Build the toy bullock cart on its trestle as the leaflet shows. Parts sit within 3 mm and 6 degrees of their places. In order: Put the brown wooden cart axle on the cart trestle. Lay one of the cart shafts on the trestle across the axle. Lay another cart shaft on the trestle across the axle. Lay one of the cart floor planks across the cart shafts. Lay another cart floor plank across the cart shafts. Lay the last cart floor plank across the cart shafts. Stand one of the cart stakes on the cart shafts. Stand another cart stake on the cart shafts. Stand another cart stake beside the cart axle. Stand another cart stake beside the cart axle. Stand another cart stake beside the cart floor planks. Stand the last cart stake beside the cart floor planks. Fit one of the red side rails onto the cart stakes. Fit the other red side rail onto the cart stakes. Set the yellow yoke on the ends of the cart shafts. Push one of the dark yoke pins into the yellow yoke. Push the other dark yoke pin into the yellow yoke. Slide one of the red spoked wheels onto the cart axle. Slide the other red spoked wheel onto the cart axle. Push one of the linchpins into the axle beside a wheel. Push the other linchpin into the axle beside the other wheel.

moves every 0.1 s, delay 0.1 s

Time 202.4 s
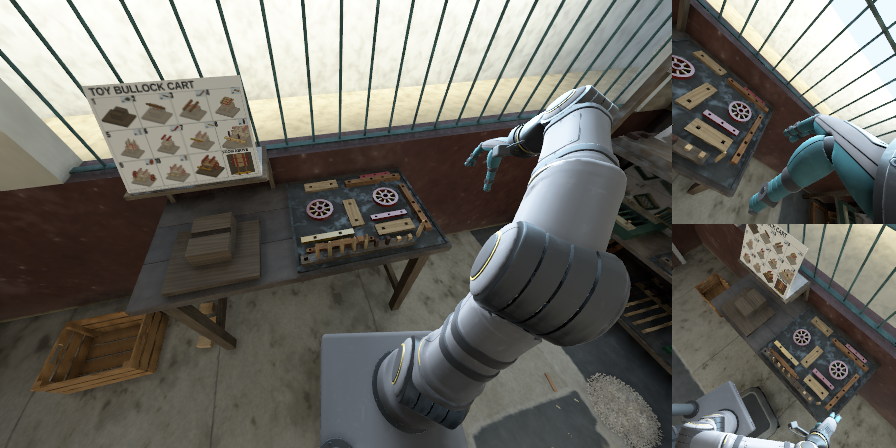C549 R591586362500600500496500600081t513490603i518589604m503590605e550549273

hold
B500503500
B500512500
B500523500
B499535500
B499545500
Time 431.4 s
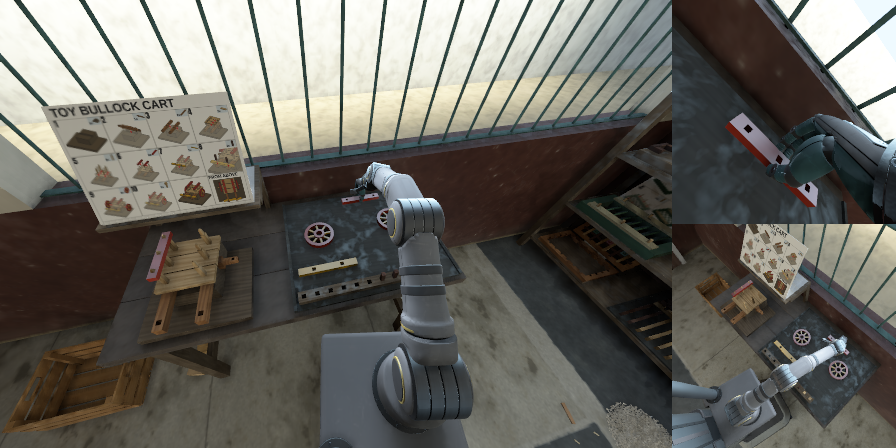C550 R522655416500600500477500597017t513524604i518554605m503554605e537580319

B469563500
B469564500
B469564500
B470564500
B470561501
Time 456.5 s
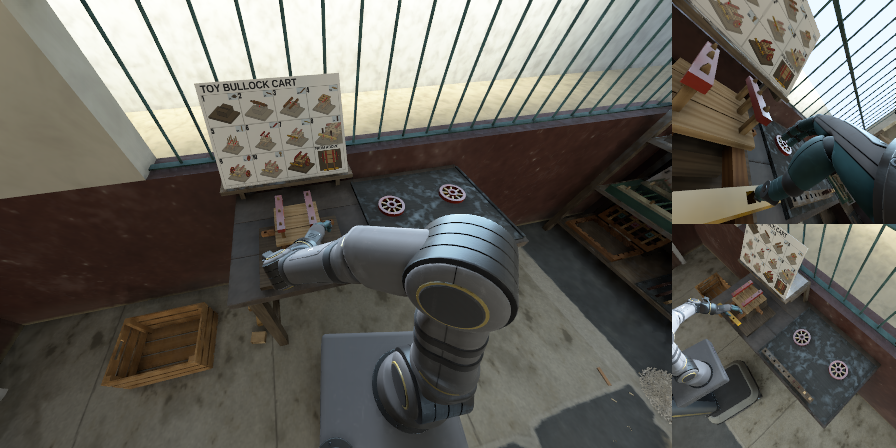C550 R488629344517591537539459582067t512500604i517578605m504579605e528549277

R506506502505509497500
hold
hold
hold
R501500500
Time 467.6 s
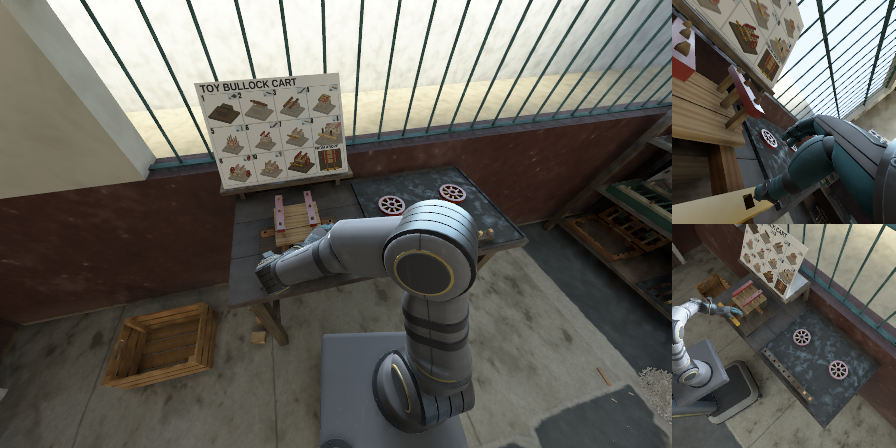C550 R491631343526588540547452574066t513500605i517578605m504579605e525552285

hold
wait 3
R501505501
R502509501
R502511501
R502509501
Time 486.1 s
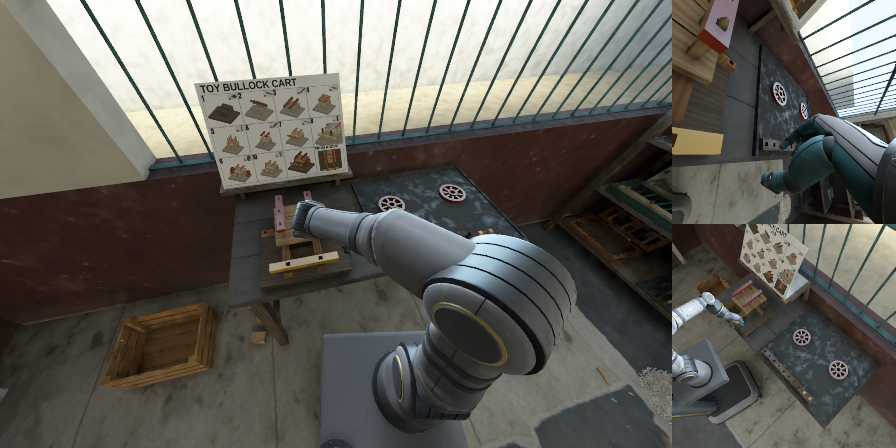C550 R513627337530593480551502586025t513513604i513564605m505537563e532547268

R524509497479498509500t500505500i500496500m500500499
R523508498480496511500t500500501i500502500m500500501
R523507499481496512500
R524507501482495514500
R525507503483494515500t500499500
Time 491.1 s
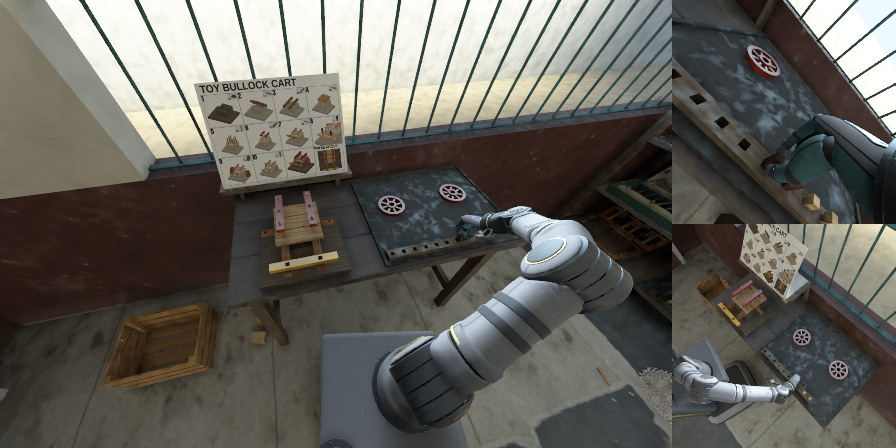C550 R609657371499600500476500597008t513525605i513554606m505537562e583573288

Rt499506500i500493500
Rt500502499
Rt501506498i501492497
Rt502511495i503487494m500500497
Rt502516494i503485493
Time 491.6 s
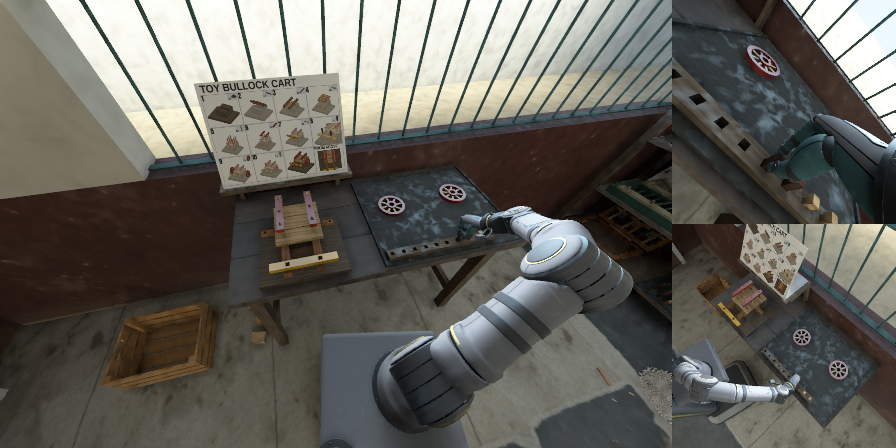C550 R609657371499600500476500597003t512528605i513549607m505537562e582573288

hold
R500499500m500500497
R500493500
R500486500m500500497
R500482501
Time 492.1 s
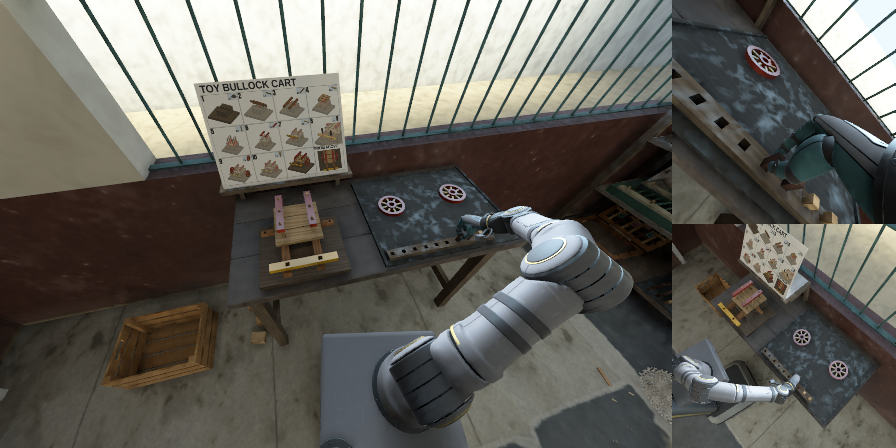C550 R609657371499600500476500597001t513529604i514548606m505537558e582572288

R500482501t502515495m500500498
R500487501
Rm500500498
R500498500
hold
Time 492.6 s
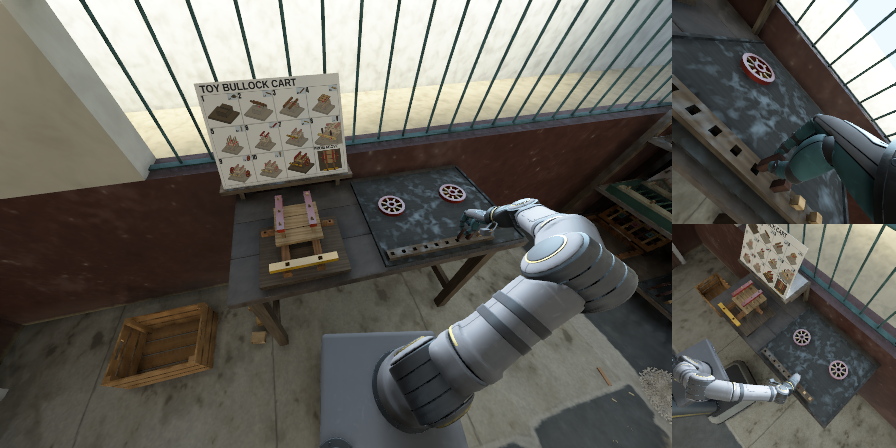C550 R609650371499600500476500597001t513529604i514548606m505537555e580570287

Rm500501498
R498499501
R488494505
R476490510
R461488515
R450490518
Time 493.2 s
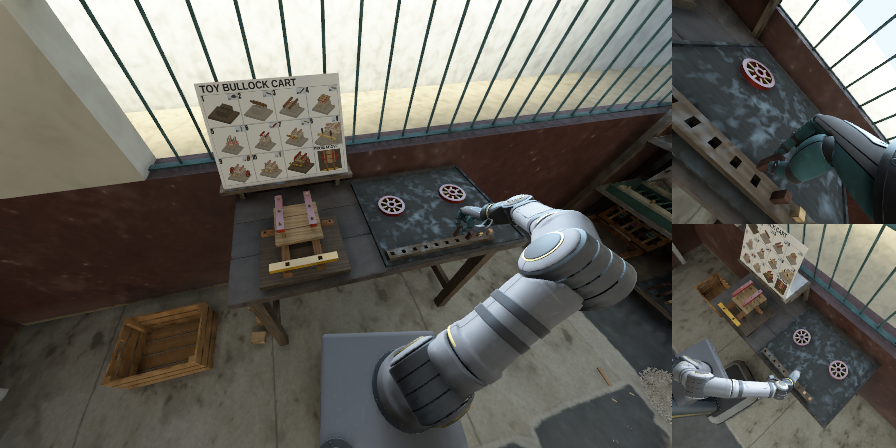C550 R606649373499600500476500597002t513529604i514548606m505538553e578568288

R442491519
R438491518500501500500
R437491514
R437491511500501500500
R436491507500501500500
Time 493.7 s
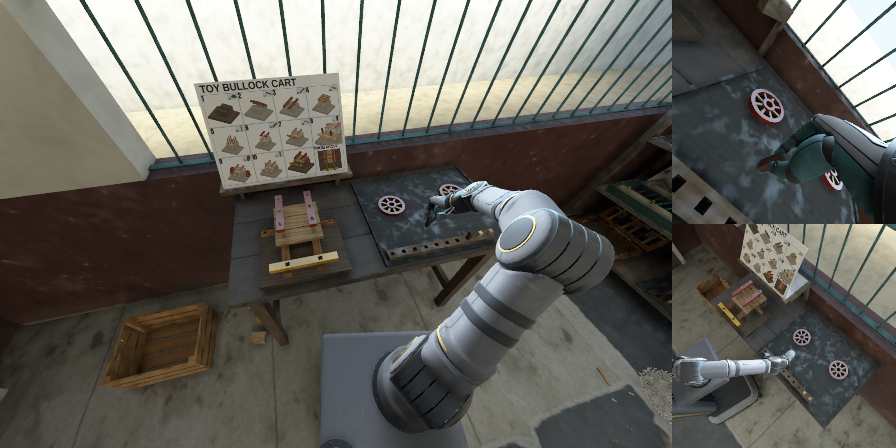C550 R578644381500600500477500597002t513529604i514548606m505538553e567561290

R436490504
R436489500500501500500t503515495
R437488497500501500500
R437488494500502500500
R437487491
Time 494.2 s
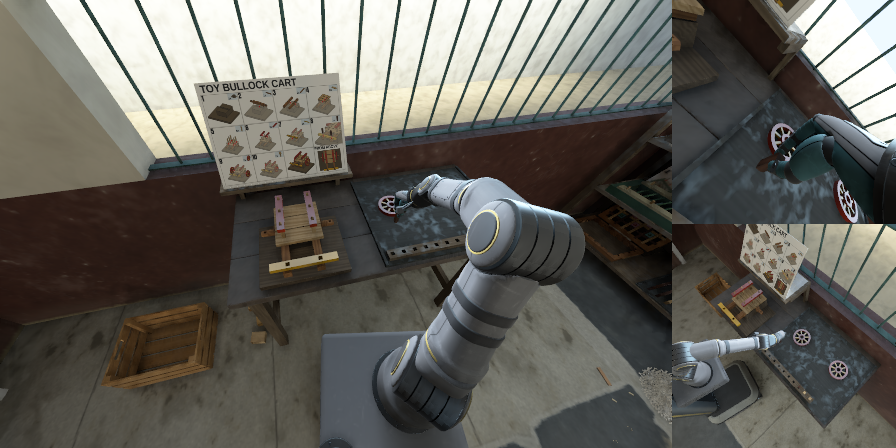C550 R552640381500600500479500598002t514529604i514548606m505538553e553554289

R438487487500501500500
R439486484500501500500
R440485481500502500500
R441485478
R443484475499502500500
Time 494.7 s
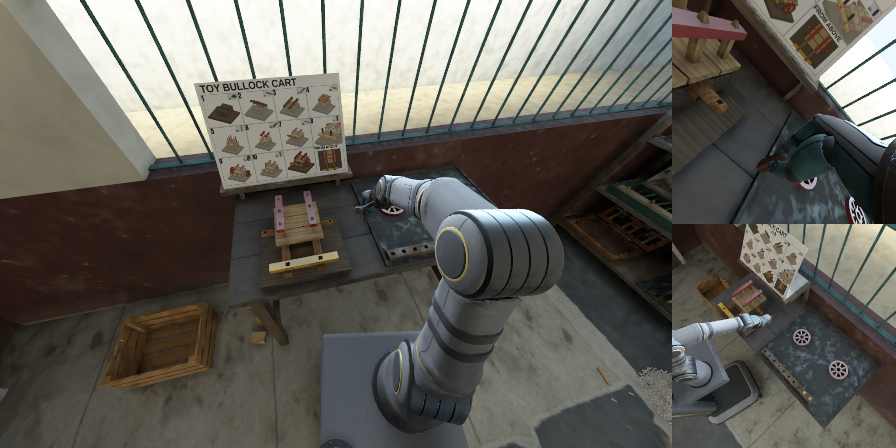C550 R521633374501600500481500598002t514529604i514548606m505538553e539550282

R445484472
R446483469
R448484467500502500500
R449484464
R451484462500502500500
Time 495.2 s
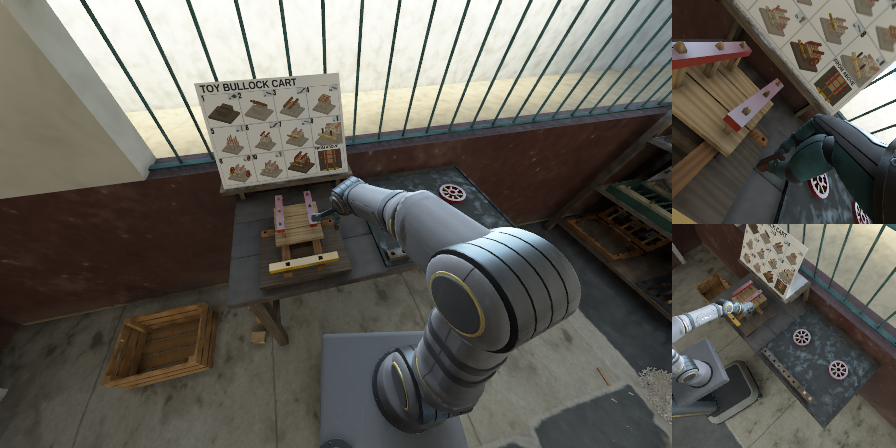C550 R497626361501600500483500599002t514529604i514548606m505538553e534547272

R453483459
R455483458
R457485455499501500500
R459489455
R462500460
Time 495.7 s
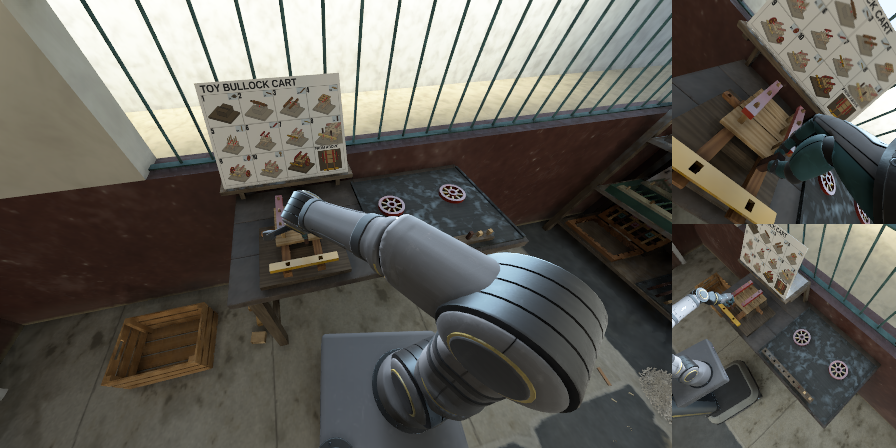C550 R478620344501600500485500599002t514529604i514548606m505538553e534546263

R466513468500501500500
R476524483
R486526496
R495518503
R499509503
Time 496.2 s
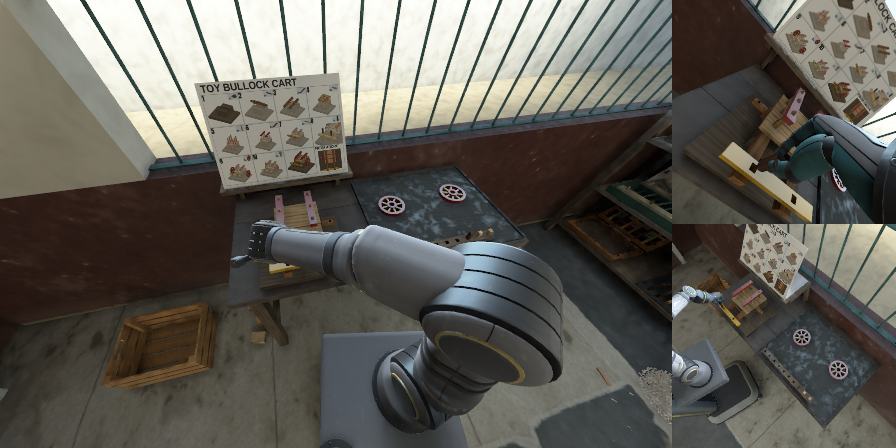C550 R464625331502600500486500599002t514529604i514548606m505538553e530547267

hold
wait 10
R501499501
R502499501
hold
hold
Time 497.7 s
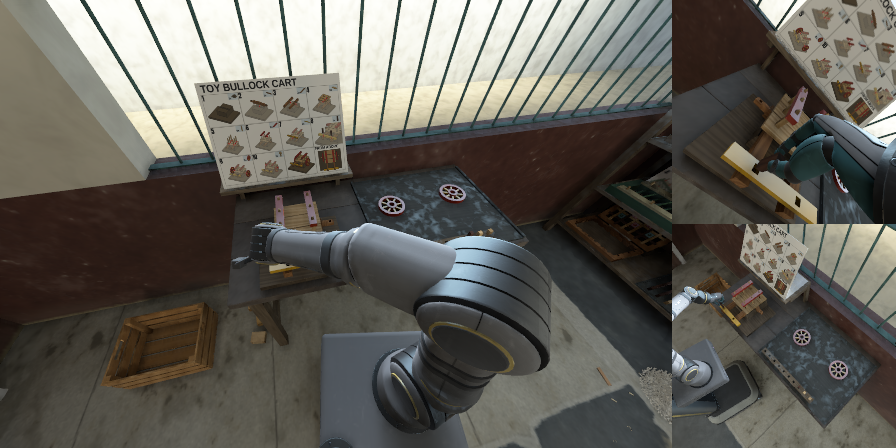C550 R464627332501600500486500599002t514529604i514548606m505538553e530547268

hold
R501500501500499500500
R501501501499498499500
R501502501499497499500
R502503501
R502505501500498500500t503515495
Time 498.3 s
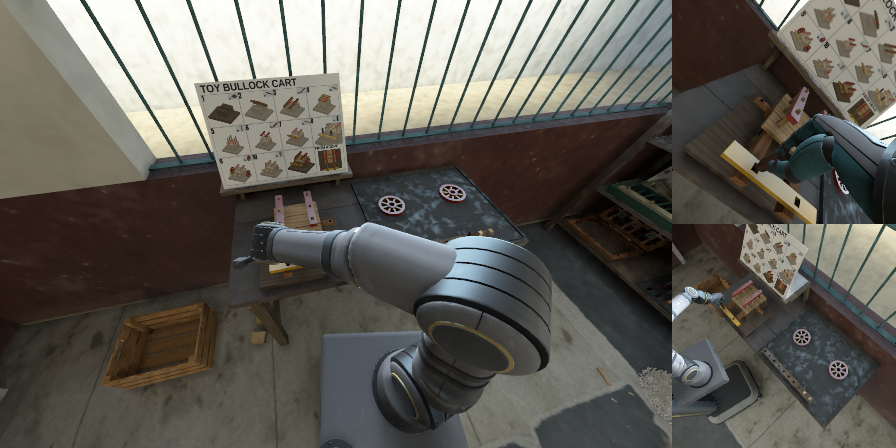C550 R464628332502600499484501599002t514529604i514548606m505538553e530547268

R501508500
R499509500
R498509500
R498506500
R498503499
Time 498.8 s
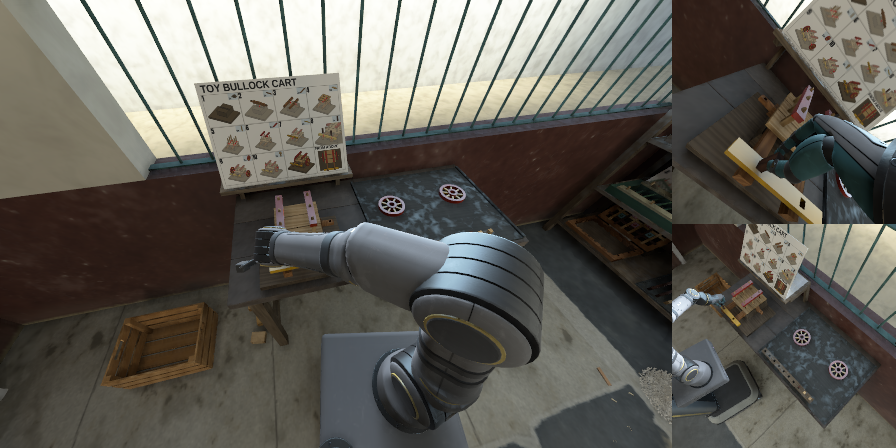C550 R464631332502600499482501598002t515529604i514548606m505538553e529547270

hold
R500501500
R501504501
R501506501
hold
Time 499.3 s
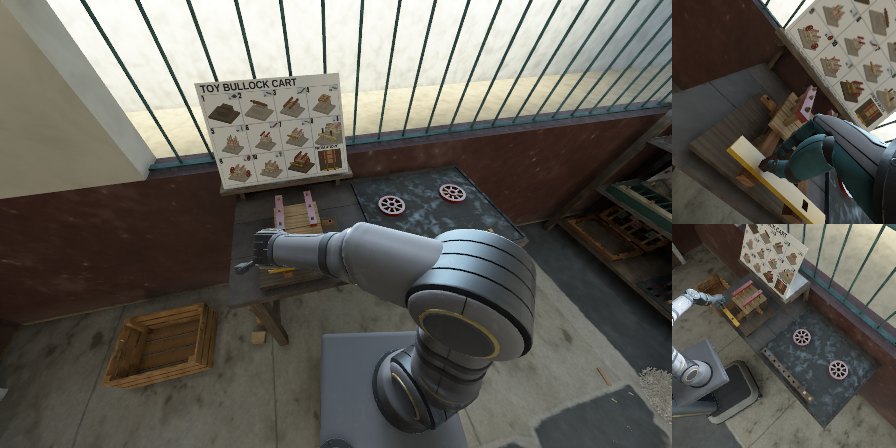C550 R463632332502600500482501598002t515529604i514548606m505538553e528548271

R501502500
hold
hold
hold
R500504501500496501500
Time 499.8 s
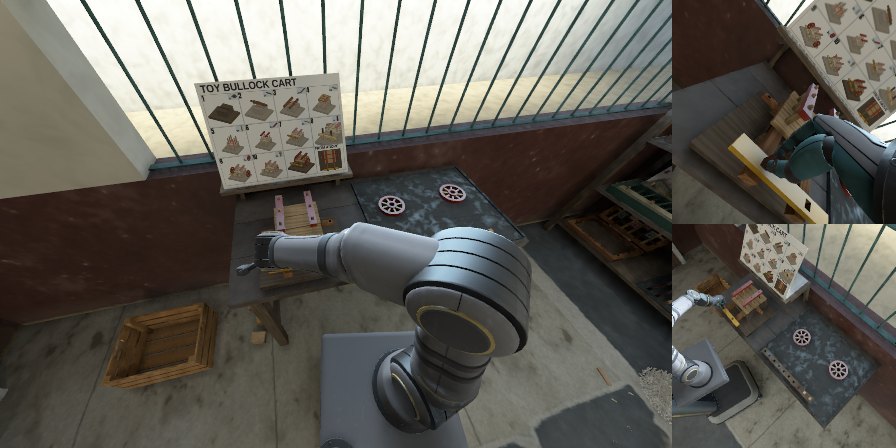C550 R463634332502600500482501598002t515529604i514548606m505538553e528548271

R501508501500493501500
R501508501500494501500
R502504501
R502501501
R503500501
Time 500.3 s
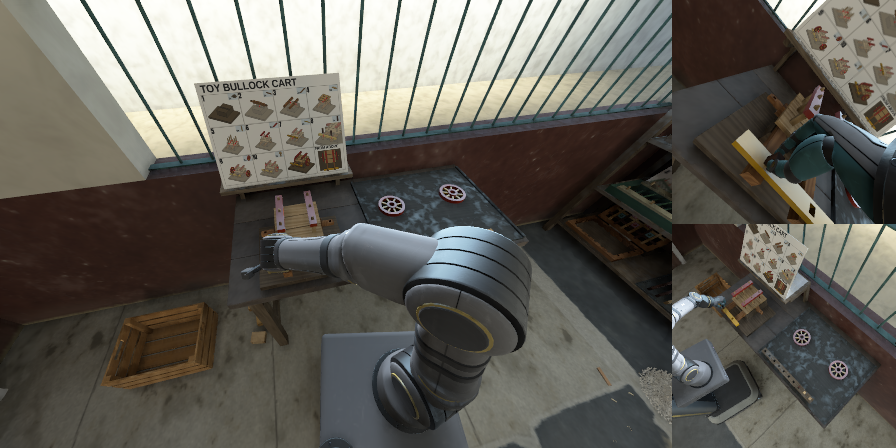C550 R463636332501600500476501597002t515529604i514548606m505538553e528548271

hold
R503500501
R502501501
hold
R501502501t500515495
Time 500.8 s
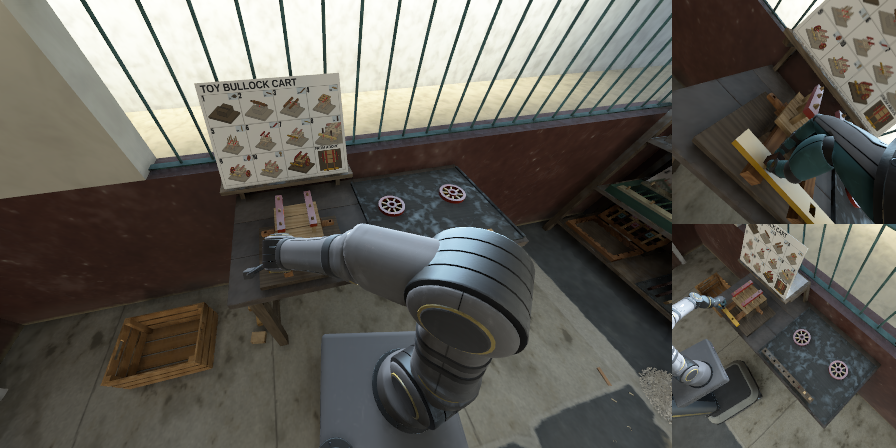C550 R464636332501600500476501597002t515529604i514548606m505538553e528548271

R500502501
hold
hold
R501500500500499500500
hold
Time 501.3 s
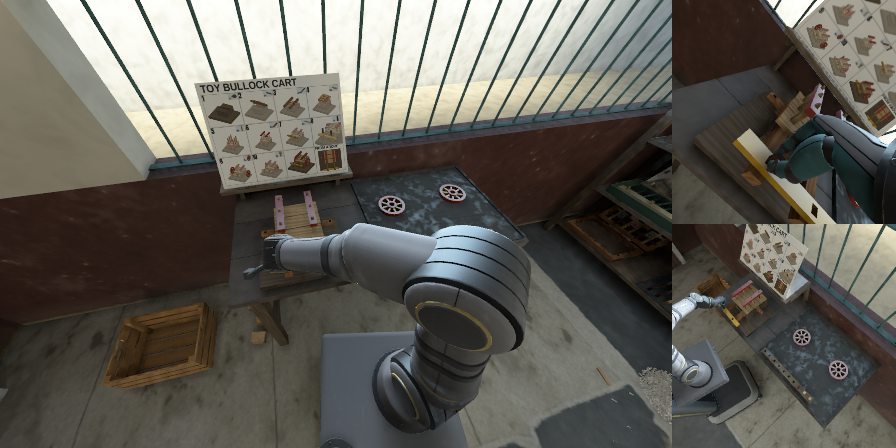C550 R464637332501600500476501597002t514529604i514548606m505538553e528548272

hold
R501500501
hold
Rt501511496i501489496
Rt500504499i500496499
Rt500499500i500501500
Rt500499500i500501500
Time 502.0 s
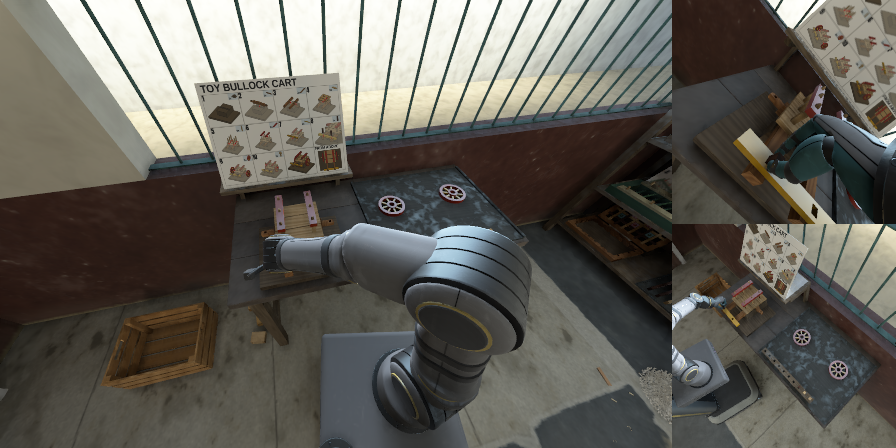C550 R464637332501600500475501597003t514528605i514549606m505538553e528548272

Rt500498500i500502500
Rt500498500i500502500
R503499500500501500500t500495500i500507500m500500501
R512494499500503500500t499490500i499512500m500500502
R525490499500506500500t499489500i499512500m500499506
R542488505500510500500t499492500m500500505
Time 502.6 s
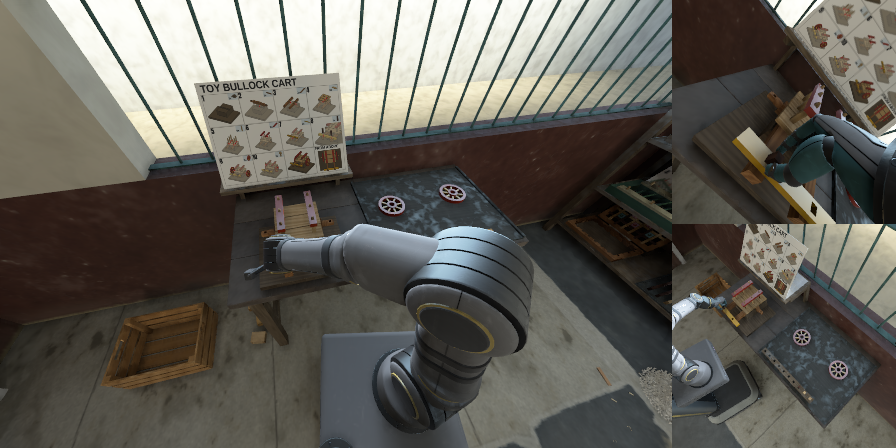C550 R464637332502600500476501597009t514524605i514553606m505538553e529548271

R554489512500513500500m500500505
R561491518500516500500m500500505
R563492520500517500500m500499504
R564492521500519500500
R564491521500520500500
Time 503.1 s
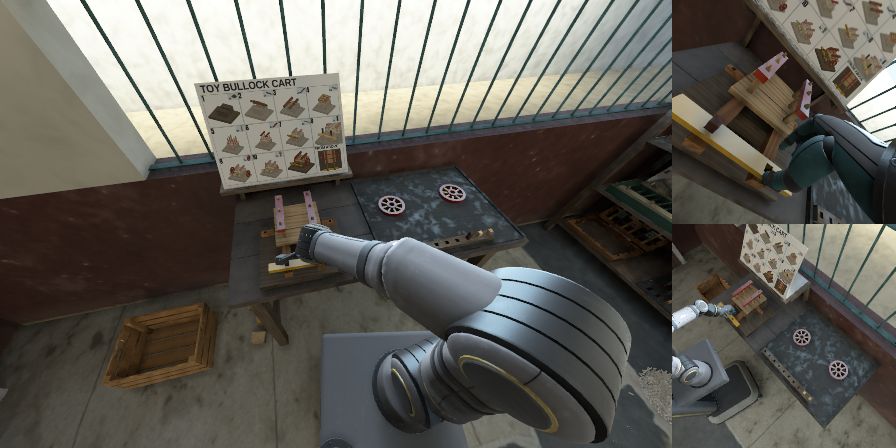C550 R487632337501600500496500600023t513514605i513563606m505537561e535546259

R564492520500520500500
R565493520500521499500
R565495520500521499500
R565497520500522499500
R565500519500522500500
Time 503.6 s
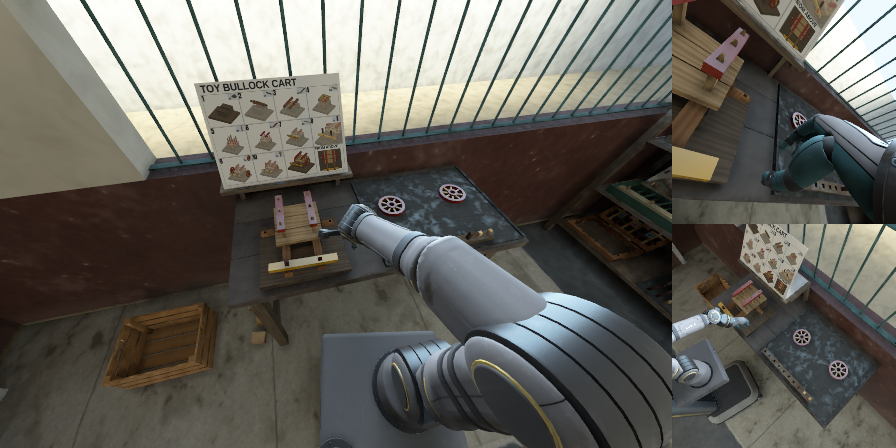C550 R516629346500600499528500596023t513514605i513564606m505536562e537546255

R565502519500523500500
R565503519501523500500
R565506519501523499500
R564508518501522499500
R564510518500522499500
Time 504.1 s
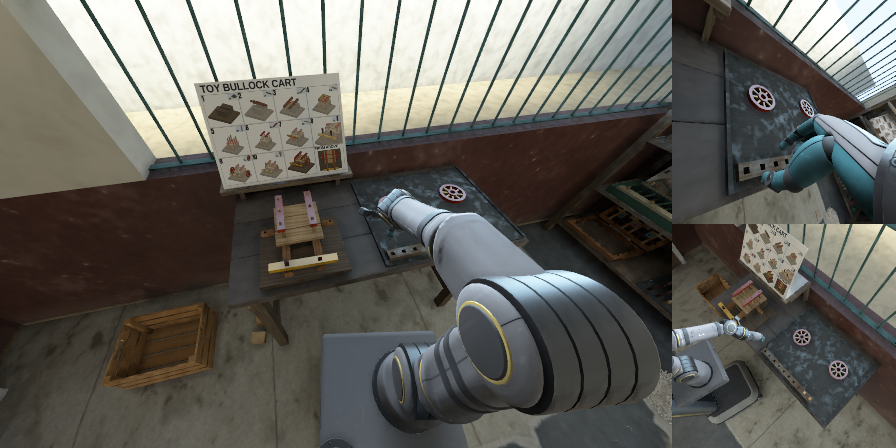C550 R545630354500600500559501581023t513514605i513564606m505536562e537546263

R564512517500522499500
R564514517500521499500
R563517517501520499500
R563518517501520499500
R562519517501519500500
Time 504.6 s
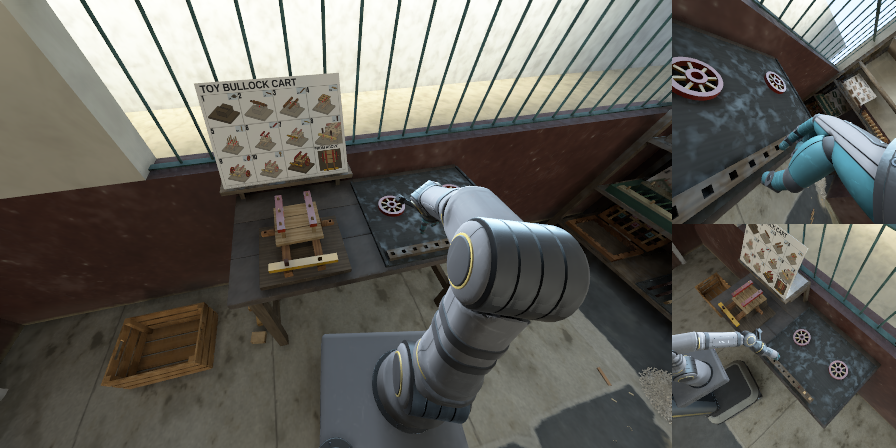C550 R574635362500600499582501557023t513514605i513564606m505536562e541549279

R562520517501519500500
R562520516501517499500
R562520516501516499500
R560519516501513499500
R554519515501510500500
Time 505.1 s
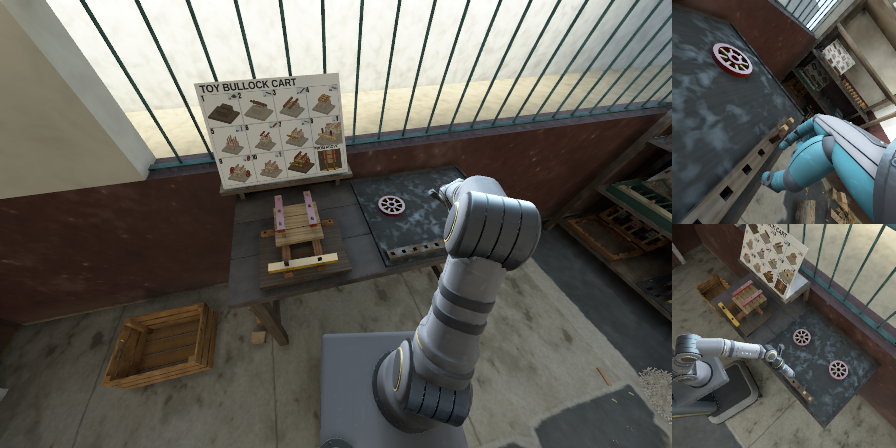C550 R602644369500600500595500531023t513514605i513564606m505536562e549558297

R542518512
R529517509
R516511505500500499500
R506506503
hold
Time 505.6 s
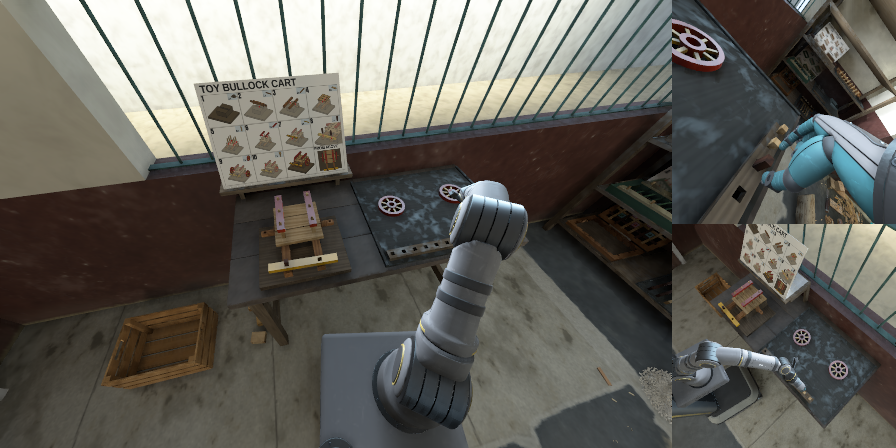C550 R619651373500600500597500523023t513514605i513564606m505536562e557568306

hold
hold
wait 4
R499499500
hold
hold
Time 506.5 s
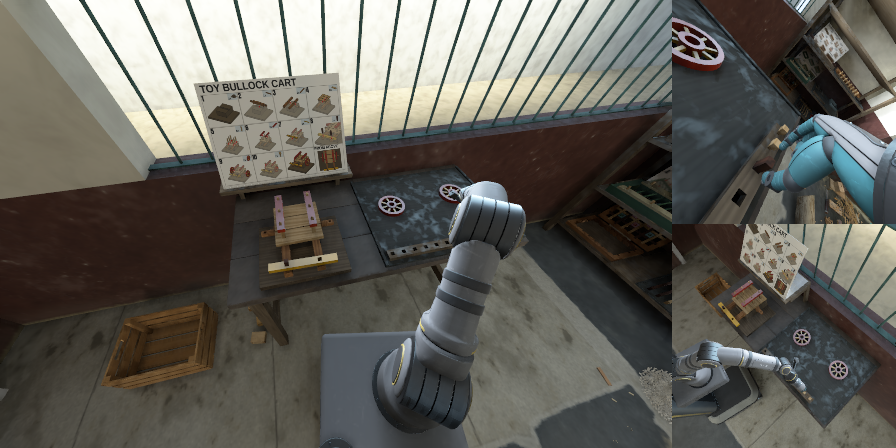C550 R619652373500600500597500523023t513514605i513564606m505536562e557569306

R500500500
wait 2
Rt500506500i500493500
hold
Rt500506500i500493500
Rt500505500
Rt500502499i500495499
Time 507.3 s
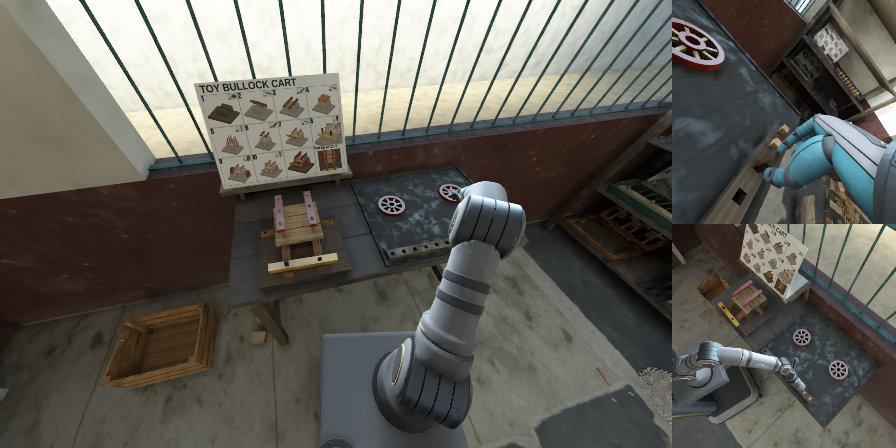C550 R619652373500600500597500523014t513520605i513557606m505536562e557568306

Rt500507499i501492498m500500499
Rt500502500i500500499m500500501
hold
Ri499504501m500500501
hold
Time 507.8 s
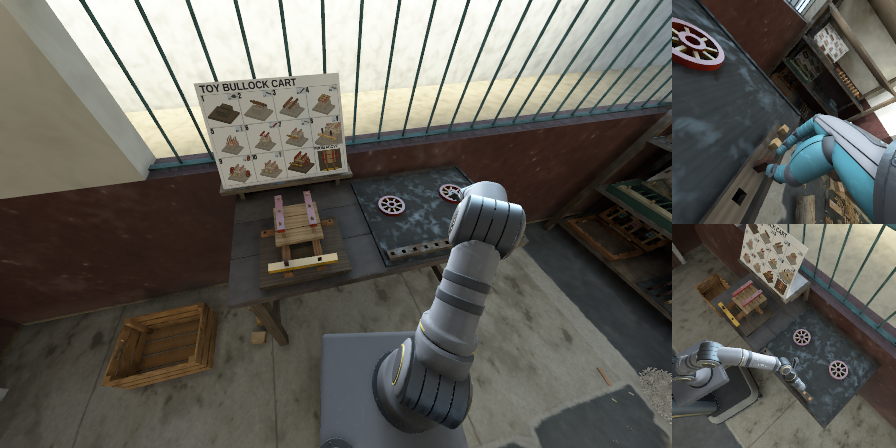C550 R619652373500600500597500523008t513524604i513553605m505536563e557568306

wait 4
R500505500
R501510500
R501514500
R501513500
R500509500
